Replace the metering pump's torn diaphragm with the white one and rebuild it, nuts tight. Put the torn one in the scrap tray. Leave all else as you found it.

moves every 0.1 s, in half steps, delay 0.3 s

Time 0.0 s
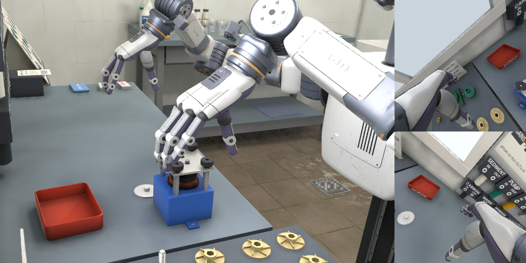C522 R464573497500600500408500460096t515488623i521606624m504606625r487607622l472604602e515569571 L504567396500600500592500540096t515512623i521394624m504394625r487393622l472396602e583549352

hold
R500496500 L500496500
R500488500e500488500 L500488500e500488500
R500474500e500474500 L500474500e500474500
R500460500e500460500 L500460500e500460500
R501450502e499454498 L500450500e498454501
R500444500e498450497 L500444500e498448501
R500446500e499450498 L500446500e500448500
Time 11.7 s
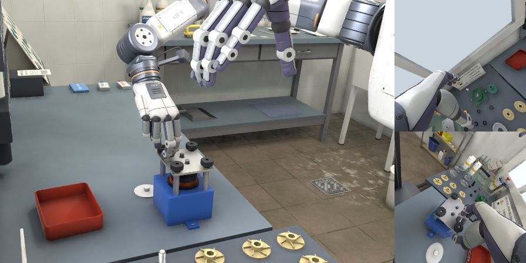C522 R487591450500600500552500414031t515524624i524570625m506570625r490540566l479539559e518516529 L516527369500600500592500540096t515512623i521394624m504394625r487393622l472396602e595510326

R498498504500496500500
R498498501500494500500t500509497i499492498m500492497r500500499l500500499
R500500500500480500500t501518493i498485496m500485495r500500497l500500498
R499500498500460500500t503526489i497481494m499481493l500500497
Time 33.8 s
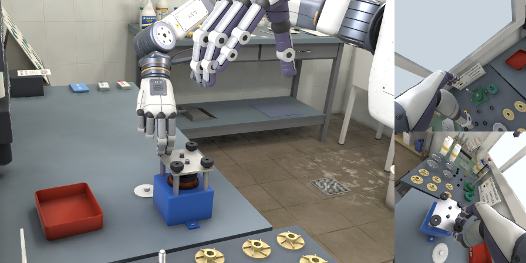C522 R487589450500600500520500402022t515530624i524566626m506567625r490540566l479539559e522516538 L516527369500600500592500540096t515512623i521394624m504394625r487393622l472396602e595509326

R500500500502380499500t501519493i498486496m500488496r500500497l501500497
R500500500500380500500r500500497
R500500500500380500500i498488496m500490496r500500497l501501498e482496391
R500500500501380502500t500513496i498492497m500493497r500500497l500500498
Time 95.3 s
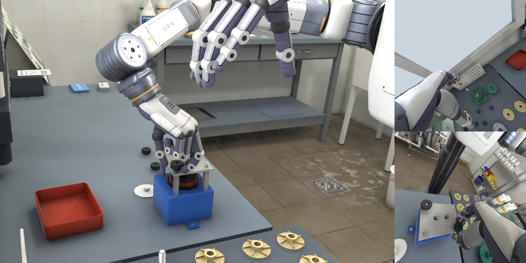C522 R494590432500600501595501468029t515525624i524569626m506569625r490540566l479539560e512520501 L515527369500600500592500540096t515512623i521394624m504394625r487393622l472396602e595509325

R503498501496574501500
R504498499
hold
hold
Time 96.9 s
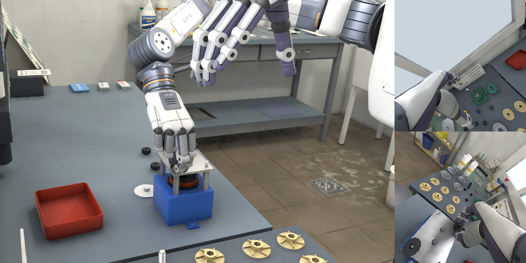C522 R495589432499600500555500416019t516532624i524565626m506564626r490540566l478539559e515517519 L516527370500600500592500540096t515512623i521394624m504394625r487393622l472396602e595509325

R498500501503380501500t501519493r500500497l500500498
R498500501503378501500i498488496r500500497l500500498
R498500501501380502500
R498500501500382500500r500501497l500501498
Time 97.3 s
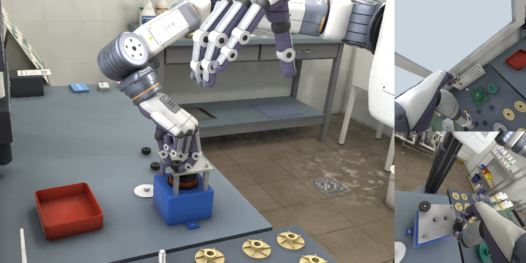C522 R495590431500600499599500483016t515532624i524563626m505562625r490540561l479540555e512522498 L516527369500600500592500540096t515512623i521394624m504394625r487393622l472396602e595509325

R498500501500382500500
R497500499501382502500
R497500499501380502500r499501499l500501499
R497500499500380500500e504458507
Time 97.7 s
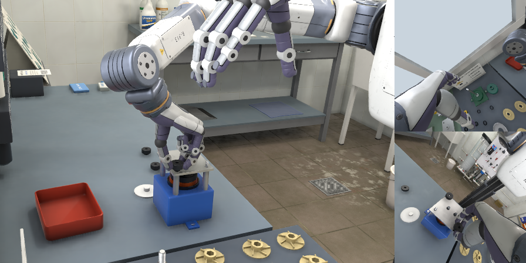C522 R495589431500600499578501563016t515532624i524563626m505562625r490540558l479540553e513520481 L516527369500600500592500540096t515512623i521394624m504394625r487393622l472396602e595509326

R498500501500380500500
R498500501500382500500r500501499
R498500501500380500500
R497498499498380501500
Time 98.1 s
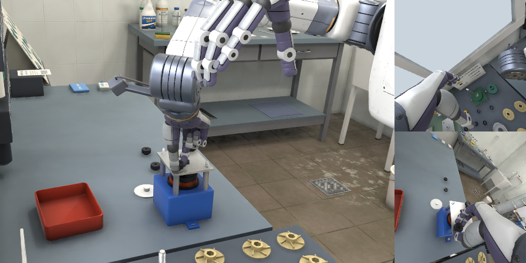C522 R495589431501600500506500600016t515532624i524563625m505562625r490541557l478541552e515514479 L516527369500600500592500540096t515512623i521394624m504394625r487393622l472396602e595509326

R498498501497378499500e503458575
R500498500497380499500t502521493i499490497m501491496r500501500
R500498500499382498500
R500496500499380498500
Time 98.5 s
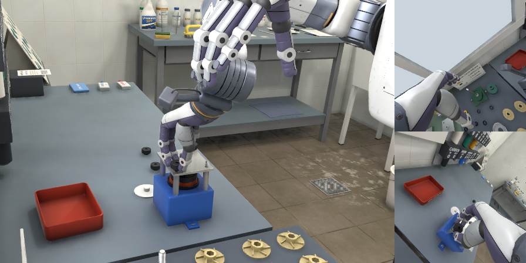C522 R495589431500600501430499572016t514530624i524562625m505561625r490542556l478541551e514507487 L516527369500600500592500540096t515512623i521394624m504394625r487393622l472396602e595509325

R503498501499380498500e510518621
R503498501497380499500
R501500502496388498500
R500496500494424499500
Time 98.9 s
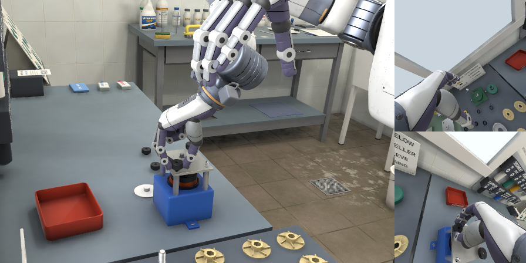C522 R495589431500600502400500497016t514530624i524561625m506561625r490543556l478541551e516502505 L516527369500600500592500540096t515512623i521394624m504394625r487393622l472396602e595509325

hold
R502498499497494499500
hold
hold
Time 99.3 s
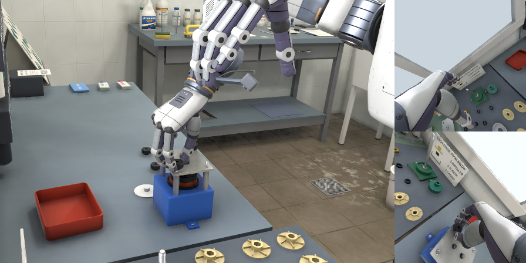C522 R495589432499600501427500432016t515530624i525562625m506561625r490543556l478541551e518504523 L515527370500600500592500540096t515512623i521394624m504394625r487393622l472396602e595509325

hold
hold
R504500499t503521492i497490496
hold
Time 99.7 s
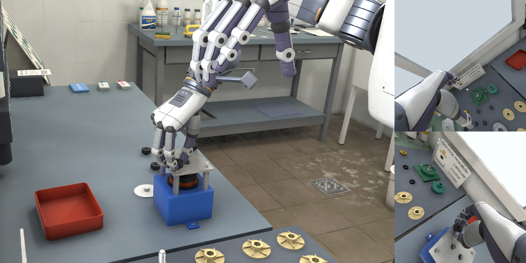C522 R495589432499600500429500430016t515531624i525562625m506562625r490543556l478541551e519505524 L515527369500600500592500540096t515512623i521394624m504394625r487393622l472396602e595509325

R503500501
hold
hold
R502488499
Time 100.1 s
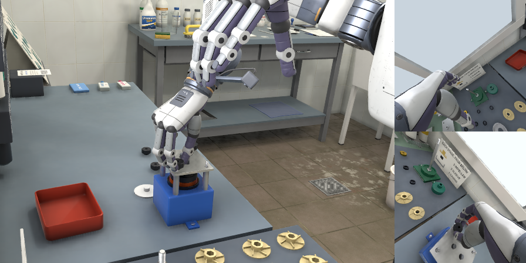C522 R496589432500600500429500430016t515531623i524562625m506562625r490543556l478541551e519505524 L515527369500600500592500540096t515512623i521394624m504394625r487393622l472396602e595509325

R501478502e504498509
R493468514500508500500e508504526
R483470536502516499500e513504537
R469478565500524500500e522516560
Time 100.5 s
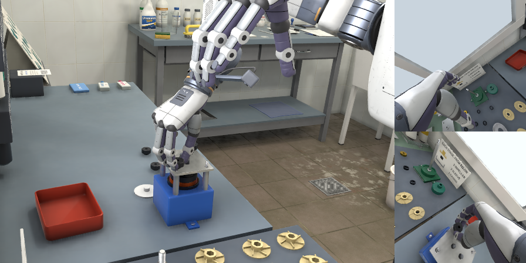C522 R496587432500600500429500430016t515532623i524563625m506562625r490543556l478541551e519504524 L515527369500600500592500540096t515512623i521394624m504394625r487393622l472396602e595509325

R457488587500530500500e527532571
R450498601500534500500e533532577
R448500605500536500500e537524572
R450502604500536500500t501519493i498488496e537516562
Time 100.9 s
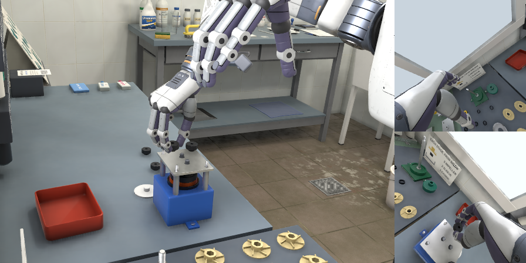C522 R491582440500600500421500439016t516532623i524563625m506562625r490543556l478541551e522506532 L516527369500600500592500540096t515512623i521394624m504394625r487393622l472396602e595509325

R451506603500538500500e535526556
R450516601500536500500e534538554
R450528601502536499500e529536543
R453546597502536499500e522526529
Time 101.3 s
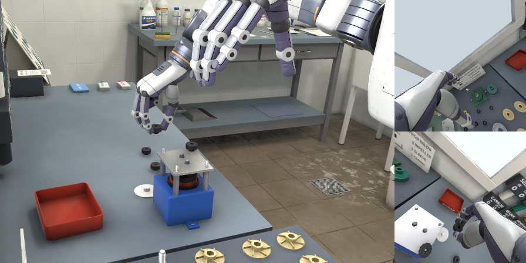C522 R481582461500600500408500460016t516531623i524563625m506562625r490543556l478541551e529511546 L515527370500600500592500540096t515512623i521394624m504394625r487393622l472396602e595509325

R458560584501536502500
R465578570501536502500
R472592555500536500500
R483604538500536500500
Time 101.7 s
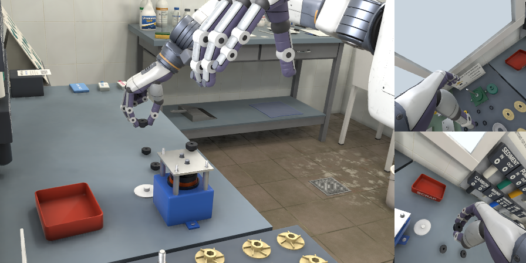C522 R472589481501600500401501485016t515531623i524563625m506562625r490543556l478541551e535517555 L515527370500600500592500540096t515512623i521394624m504394625r487393622l472396602e595509325

R488602525501534502500
R493584512501526502500
R498564504500518500500
R500540500500510500500
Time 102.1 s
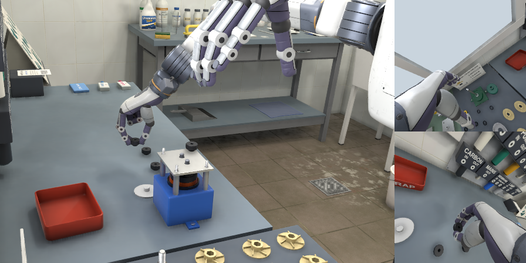C522 R467608492501600500400501510016t515531623i524563625m506562625r490543556l478541551e533523554 L515527370500600500592500540096t515512623i521394624m504394625r487393622l472396602e595509326

R500524500e488502486
R500510500
hold
hold
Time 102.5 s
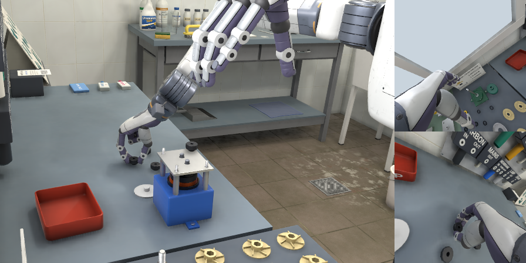C522 R466620493500600500402501521016t515531623i524563625m506562625r490543556l478541551e529528549 L515527369500600500592500540096t515512623i521394624m504394625r487393622l472396602e595509326

hold
hold
hold
R498500501
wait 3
R500500500500502500500t500510497i499494498m500495498
Rt500499500i500499500m500499500
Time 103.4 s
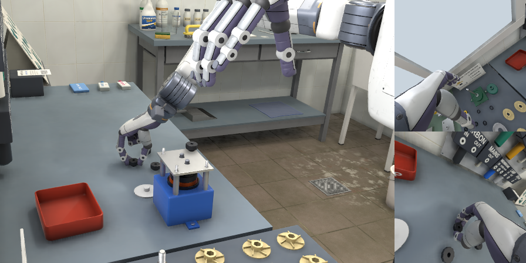C522 R466621493500600500402500521016t515531623i524563625m506562625r490543556l478541551e528528548 L515527369500600500592500540096t515512623i521394624m504394625r487393622l472396602e595509326

R500500500500504500500t500498500i500502500m500502500
R500498500t500497500i500505500m500504500
R500488500t500495500i500507500m500507500r500499502l500499501
R500474500500506500500t500495501m500506500r500498504l500499504
R500458500500532500500t500497501i500502500r500499503l500499503
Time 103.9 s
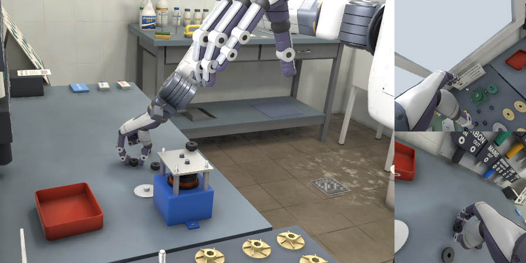C522 R466620493500600500403500523021t515529624i524564626m506564625r490543556l478541551e528528547 L515527369500600500592500540096t515512623i521394624m504394625r487393622l472396602e595509326

R501446497500562500500m500501500r500499506l501499505
R504434492500590500500l501499504
R508430490502606499500r500499505l501499504
R512430485502612499500r500500502l500500502e461480428
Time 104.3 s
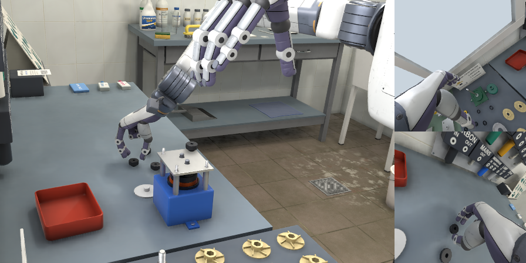C522 R466615493500600500407500537032t515524624i524570626m506570625r490541560l478540555e528526548 L516527370500600500592500540096t515512623i521394624m504394625r487393622l472396602e595509326

R518432480502614499500r500500502e463482424
R524434474500614500500e467484423
R530442470501614497500e473474424
R535446462501614497500e479462427
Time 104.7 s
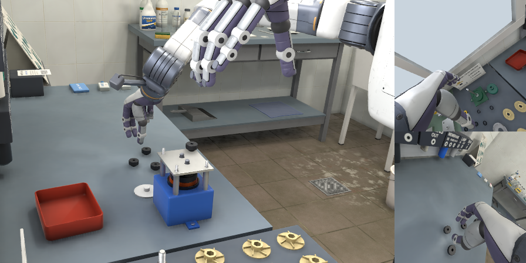C522 R468601491500600499454501589031t515524625i524570625m506570625r490540565l479539559e521523537 L515527369500600500592500540096t515512623i521394624m504394625r487393622l472396602e595509326

R538450457502614499500e485458435
R545460455500616500500e490478456
R546468454500616500500e495498482
R548478453499616498500e499506503
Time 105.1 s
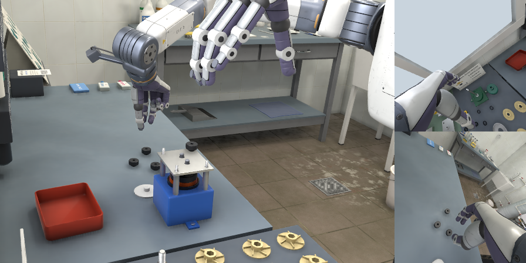C522 R474589485500600499530501595031t515524625i524570625m506570625r490540566l478539559e516518522 L515527369500600500592500540096t515512623i521394624m504394625r487393622l472396602e595509326

R548484450499616498500
R552488448499616498500
R552494448499614498500
R553496447499616498500
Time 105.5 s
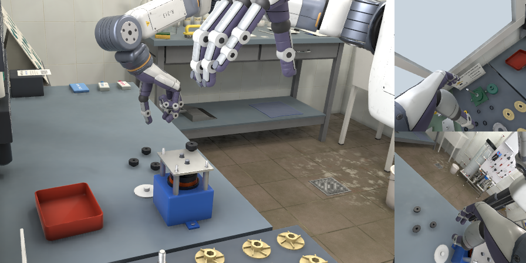C522 R483583475499600500590501545031t515524625i524570625m506570625r490540566l478539559e515516518 L515527369500600500592500540096t515512623i521394624m504394625r487393622l472396602e595509325

R553498447499616498500
R550502449497612499500
R546506454497604499500
R532512469497580499500
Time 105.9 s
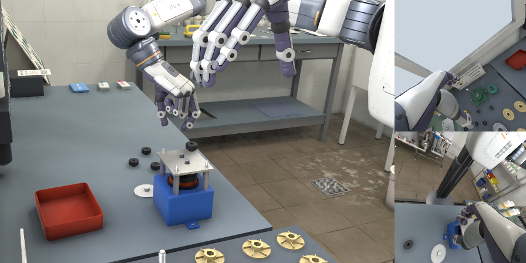C522 R493582465499600501595501468031t515524625i524570625m506570625r490540566l478539559e518517528 L515527369500600500592500540096t515512623i521394624m504394625r487393622l472396602e595509325

R518518483497550499500
R504514492497524499500
R501508497
R500512500
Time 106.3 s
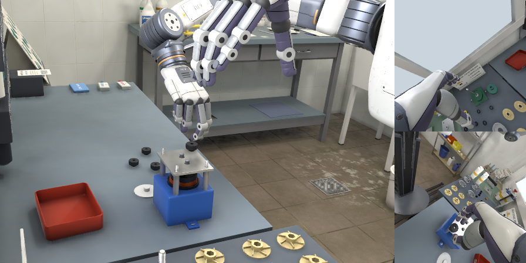C522 R501584457500600501558501418031t515524625i524570625m506570625r490540566l478539559e524517542 L516527370500600500592500540096t515512623i521394624m504394625r487393622l472396602e595509325

R500520500500500500500
R500524500
R500524500
R500516500
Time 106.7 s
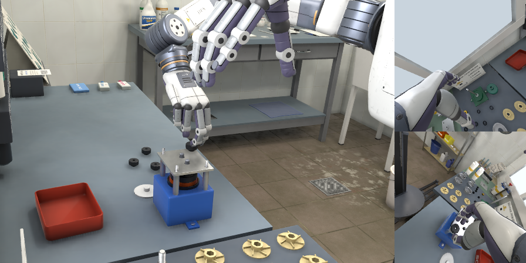C522 R502586457500600500552500415031t515524625i524570625m506570625r490540566l478539559e526518544 L515527369500600500592500540096t515512623i521394624m504394625r487393622l472396602e595509325

hold
hold
hold
R500500500500498500500t500506500i500495500m500495500
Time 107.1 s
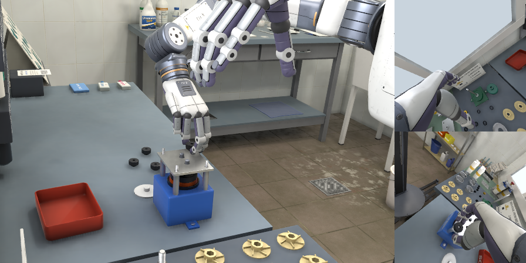C522 R502590457500600500552500415031t515524625i524570625m506570625r490540566l478539559e525519543 L515527369500600500592500540096t515512623i521394624m504394625r487393622l472396602e595509325

hold
R500500500500496500500t500505500i500494500m500495500
R500500500500492500500t500505500i500494500m500495500
R498500501500478500500t500504500i499499500m500499500
R498500501500460500500t501509497i499495498m500495498r500500499
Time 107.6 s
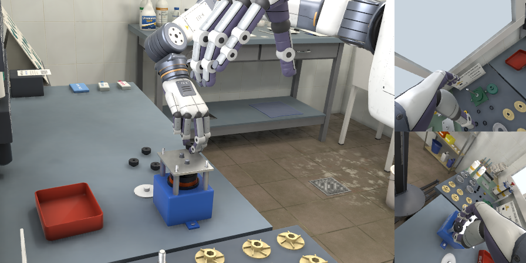C522 R502590457500600500553500415022t515529625i524566626m506566625r490540566l478539559e525520543 L515527369500600500592500540096t515512623i521394624m504394625r487393622l472396602e595509325

R498502501500428500500t502519493i498489496m500490495r500500497l501500497
R499502498501400502500t502527488i498484494m499485493e460496416
R500500500501384502500t502522491i498486495m500487494r500500497
R500498500502380499500t501517494i498489497m500491496r500500497l501500498
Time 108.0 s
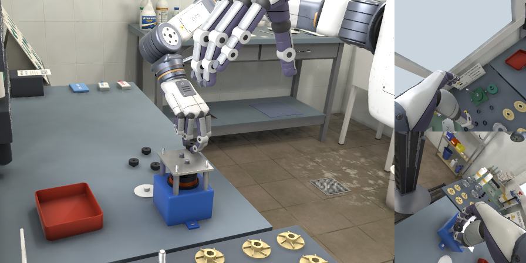C522 R502590457500600500569500427018t516532624i524564626m506565626r490541566l478539559e523520540 L516527369500600500592500540096t515512623i521394624m504394625r487393622l472396602e595509325

R500498500502380499500r500500497l500500498
R500498500502380499500i498490497r500500497l500500498
R501500502500380500500r500500497l500500498e488484429
R501500502500380500500
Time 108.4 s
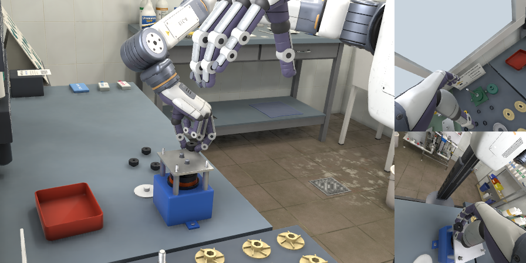C522 R501590456500600499600500498016t516532624i524563625m506563625r490540562l479539556e515520522 L515527369500600500592500540096t515512623i521394624m504394625r487393622l472396602e595509326

R500498500501380502500r500501497l500501498e499460452
R500498500501380502500e502456464
R500498500500380500500
R500498500500382500500t502521492i498489496m500490496r499501499l500501499
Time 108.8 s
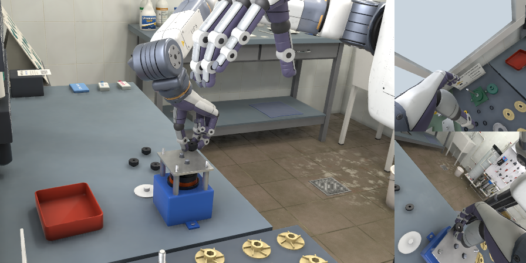C522 R502590456500600499568501573016t515532624i524563625m506563625r490540559l479540553e513518508 L515527369500600500592500540096t515512623i521394624m504394625r487393622l472396602e595509326

R498498501500380500500t502524491i498488496m500489496e507470514
R499498503500380500500t502527489i497486495m500488495r499501499l500501499
R501498502500382500500t503527489r500502499
R499500503500380500500
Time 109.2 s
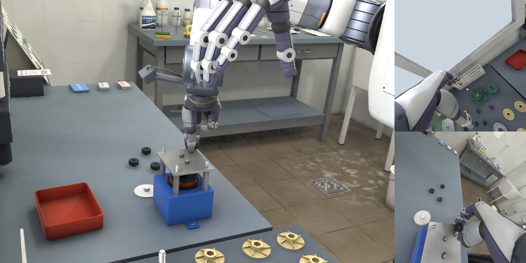C522 R502590456500600499491501600016t515532624i524563625m506563625r490542557l478541552e513511504 L516527369500600500592500540096t515512623i521394624m504394625r487393622l472396602e595509325

R499498503500380500500
R501498502500382500500e526506603
R501500502498382501500e535536623
R499498503498382501500
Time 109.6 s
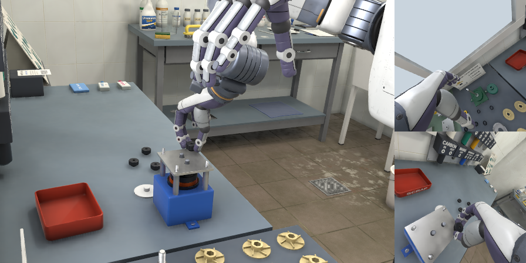C522 R502590456501600500420501560016t515532624i523562625m506563625r490543556l478542551e515506513 L516527369500600500592500540096t515512623i521394624m504394625r487393622l472396602e595509325

R499498503498382501500
R501498502498388501500
R500498500497426499500
R498498501497468499500
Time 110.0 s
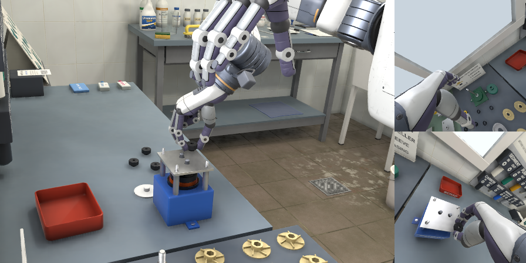C522 R502590456501600501402501482016t516532624i523563625m506563625r490543556l478542551e522510535 L515527370500600500592500540096t515512623i521394624m504394625r487393622l472396602e595509325

Rt501526489i498486495
R499498498
hold
Rt500515495i499492498m500493497
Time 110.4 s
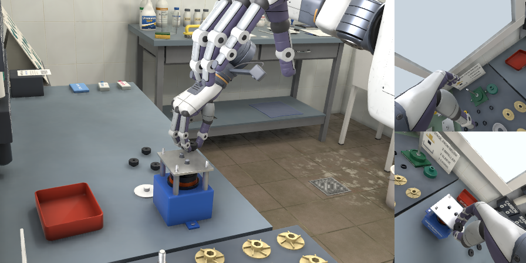C522 R502590457500600501418500442016t516532624i523563625m506563625r490543556l478542551e530512548 L515527370500600500592500540096t515512623i521394624m504394625r487393622l472396602e595509325

R498498501500502500500t500501500i500499500m500499500
R498498501500512500500t500498500i500502500m500502500e497514499
R500500500500530500500t500497500i499504500m500504500
R500502500500556500500t500497500i499505500m500505500
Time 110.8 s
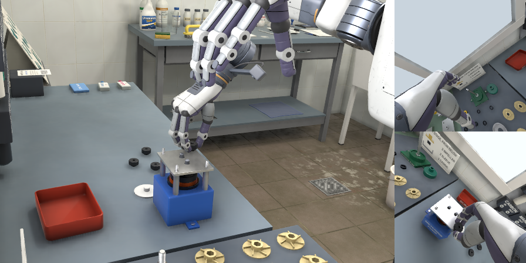C522 R502590456500600500418500443017t516532624i524563625m506563625r490543556l478542551e530512548 L515527370500600500592500540096t515512623i521394624m504394625r487393622l472396602e595509325

R499500498502586499500m500503500
R501500497502608499500t500497500i500501500r500499502l500499501
R499500496500618500500r500496504l501497503
R501502497500622500500r500499505l501498505e454492382
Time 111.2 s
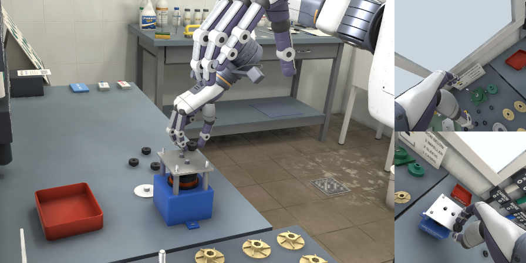C522 R502590457500600500406500467025t516528624i523568626m507568625r490543556l478542551e527514546 L516527370500600500592500540096t515512623i521394624m504394625r487393622l472396602e595509325

R500500500502622499500r500499503
R500500500503622501500r500501504l500500502e473498400
R500502500502620499500t499499500r500500503l500500502e484490412
R499500498502620499500r500501503
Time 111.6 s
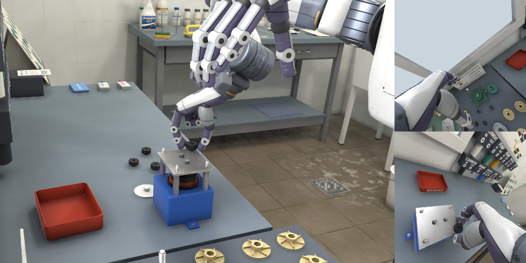C522 R502590456501600499411501546028t516526624i523568626m506568625r490541560l479539555e517514526 L515527369500600500592500540096t515512623i521394624m504394625r487393622l472396602e595509326

R497498499502622499500r500500502l500500502
R500500500502620499500
R499502503500620500500r500499501l501500502
R499502503500618500500r500499501
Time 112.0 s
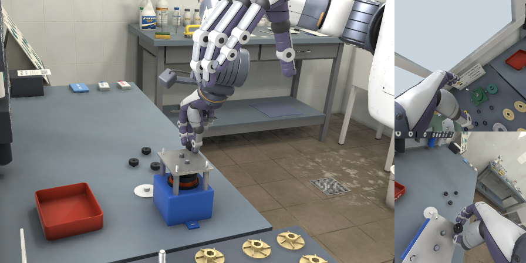C522 R502590456500600499475501597029t515525624i523568626m506568625r490542564l478539557e513513508 L516527369500600500592500540096t515512623i521394624m504394625r487393622l472396602e595509326

R498500501500618500500r500499501e501518523
R498500501500618500500
R498500501500620500500
R499500503500620500500
